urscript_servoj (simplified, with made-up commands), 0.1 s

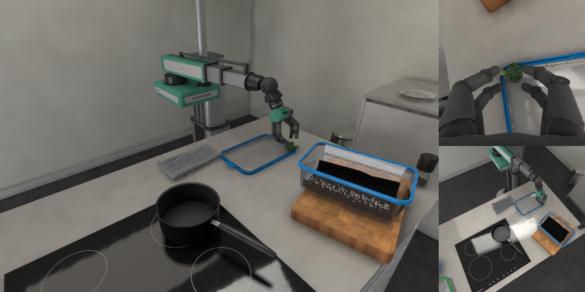R joints -97 87 129 5 -63 105, -64 798 963, -13 43 -89, 97 -12 -20, 36, tips 18 -27 145, 18 25 145, -18 25 145, -18 -25 145. Torso joints 853. Camera 752 1405 1495, -51 -70 -50, -80 60 -3
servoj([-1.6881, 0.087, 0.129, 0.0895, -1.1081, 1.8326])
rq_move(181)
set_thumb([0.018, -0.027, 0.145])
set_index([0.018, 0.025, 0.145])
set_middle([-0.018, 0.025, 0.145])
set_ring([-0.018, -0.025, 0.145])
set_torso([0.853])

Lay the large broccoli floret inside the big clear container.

servoj([-1.6977, 0.111, 0.153, 0.0513, -1.2789, 1.8180])
rq_move(167)
set_thumb([0.018, -0.030, 0.147])
set_index([0.018, 0.030, 0.147])
set_middle([-0.018, 0.030, 0.147])
set_ring([-0.018, -0.030, 0.147])
